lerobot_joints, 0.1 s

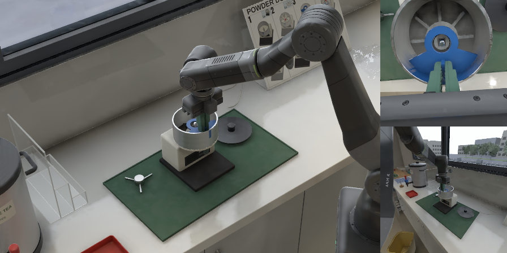R joints 10 38 76 0 66 -151, 575 -154 187, 0 0 -100, -62 -78 0, 5. Torso joints 511. Camera 276 1210 1367, 18 -74 -64, -98 -21 -4
{"j1.pos": 9.7, "j2.pos": 37.6, "j3.pos": 76.3, "j4.pos": -0.1, "j5.pos": 66.0, "j6.pos": -151.0, "grip.pos": 4, "t1.pos": 510.6}

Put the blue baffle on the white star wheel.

{"j1.pos": 9.7, "j2.pos": 37.9, "j3.pos": 76.7, "j4.pos": -0.1, "j5.pos": 65.1, "j6.pos": -151.1, "grip.pos": 0, "t1.pos": 510.6}
